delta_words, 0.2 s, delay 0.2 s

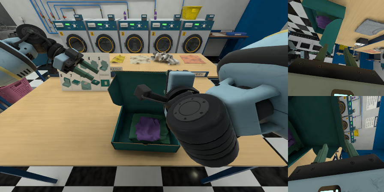R 81 183 266, 3 31 95, 1 -95 31, 55. L -228 215 387, 76 65 -1, 0 1 100, 50. Base. Head 0 42. Camera 515, 0 67 74, 100 0 0

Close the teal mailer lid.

R right 4 up 1 near 1 tipaway 0 L right 0 tipaway 0 B500500500
